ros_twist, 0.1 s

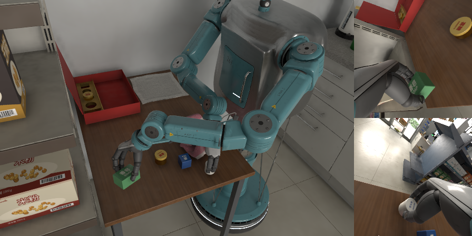R 333 217 50, 0 0 -100, 51 86 0, 33, tips 15 21 124, 21 69 126, 4 70 125. L 644 192 117, 31 33 -89, -42 89 19, 45, tips 15 -15 125, 21 -75 125, 4 -76 125. Base. Camera 754 778 827, -34 -70 -63, -91 40 4

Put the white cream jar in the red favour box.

right_twist: {linear: {x: 0.000, y: 0.000, z: 0.155}, angular: {x: 0.00, y: 0.00, z: 0.00}}
right_gripper: {position: 0.018}
right_thumb: {thumb_x: 0.002, thumb_y: 0.010, thumb_z: 0.000}
right_index: {index_x: -0.001, index_y: -0.010, index_z: -0.004}
right_middle: {middle_x: 0.000, middle_y: 0.000, middle_z: 0.000}
left_twist: {linear: {x: 0.000, y: 0.000, z: 0.000}, angular: {x: 0.00, y: 0.00, z: 0.00}}
left_gripper: {position: 0.030}
left_thumb: {thumb_x: 0.000, thumb_y: 0.000, thumb_z: 0.000}
left_index: {index_x: 0.000, index_y: 0.000, index_z: 0.000}
left_middle: {middle_x: 0.000, middle_y: 0.000, middle_z: 0.000}
cmd_vel: {linear: {x: 0.000, y: 0.000}, angular: {z: 0.00}}
